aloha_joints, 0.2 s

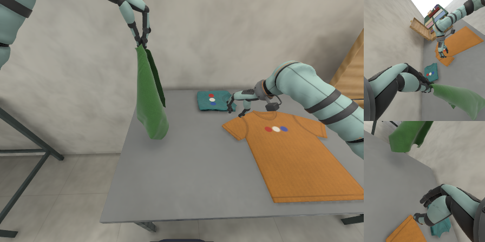R joints 62 62 -32 100 107 -85 19, 567 -207 152, 1 0 -100, 66 75 0, 26, tips 13 20 104, 18 59 106, 3 59 105. L joints 105 51 -42 75 135 -111 29, 561 104 397, 0 0 -100, -50 87 0, 0, tips 11 -37 105, 19 -46 106, 3 -41 104. Torso joints 189. Base. Head 0 35. Camera 184 -1 507, 69 0 -72, 0 -100 0
[1.840, 0.899, -0.730, 1.314, 2.355, -1.933, 0.512, 0.00, 0.011, -0.037, 0.105, 0.019, -0.046, 0.106, 0.003, -0.041, 0.104, 1.082, 1.078, -0.554, 1.737, 1.862, -1.488, 0.339, 0.33, 0.013, 0.020, 0.104, 0.018, 0.059, 0.106, 0.003, 0.059, 0.105, 0.189, 0.000, 0.000, 0.000, 0.001, 0.612]

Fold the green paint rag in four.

[1.840, 0.899, -0.730, 1.313, 2.356, -1.933, 0.512, 0.00, 0.014, -0.052, 0.100, 0.017, -0.033, 0.102, 0.004, -0.039, 0.103, 1.082, 1.078, -0.554, 1.737, 1.862, -1.488, 0.339, 0.34, 0.013, 0.020, 0.104, 0.018, 0.059, 0.105, 0.003, 0.059, 0.106, 0.189, 0.000, 0.000, 0.001, 0.003, 0.612]
